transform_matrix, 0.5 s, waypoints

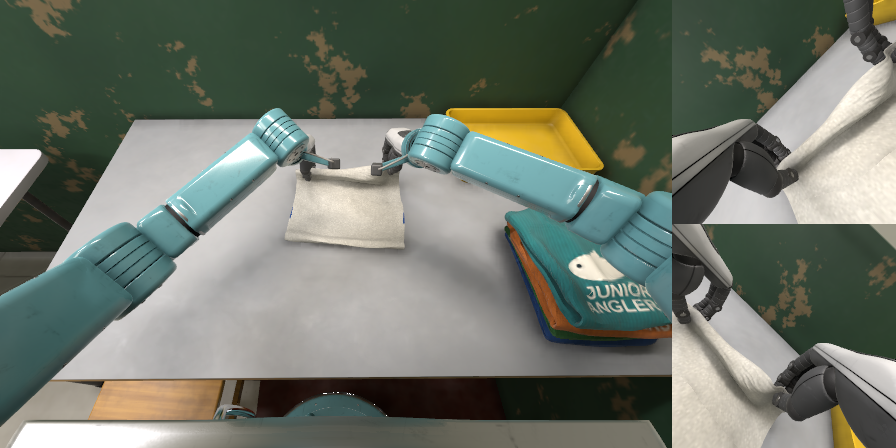R 618 -120 59, 13 3 -99, 99 8 13, 0, tips 14 43 122, 22 55 125, 5 56 124. L 630 67 28, 1 0 -100, -100 5 -1, 0, tips 18 -41 123, 24 -55 124, 5 -55 124. Base. Head 0 56. Camera 154 0 532, 56 0 -83, 0 -100 0
right matrix: -0.083 0.988 0.132 0.618 0.996 0.080 0.032 -0.120 0.021 0.134 -0.991 0.059; gripper: 0.000; thumb: 0.014 0.043 0.122; index: 0.022 0.055 0.125; middle: 0.005 0.056 0.124
left matrix: -0.048 -0.999 0.013 0.630 -0.999 0.048 0.000 0.067 -0.001 -0.013 -1.000 0.028; gripper: 0.000; thumb: 0.018 -0.041 0.123; index: 0.024 -0.055 0.124; middle: 0.005 -0.055 0.124
base: 0.000 0.000 0.000
head: 0.000 0.980

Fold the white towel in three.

right matrix: -0.062 0.998 0.013 0.644 0.998 0.062 0.011 -0.119 0.010 0.014 -1.000 0.041; thumb: 0.018 0.063 0.112; index: 0.020 0.040 0.117; middle: 0.005 0.048 0.121
left matrix: -0.048 -0.999 -0.011 0.640 -0.999 0.048 0.004 0.067 -0.003 0.011 -1.000 0.027; thumb: 0.018 -0.063 0.113; index: 0.020 -0.039 0.117; middle: 0.005 -0.049 0.121
head: 0.004 0.962
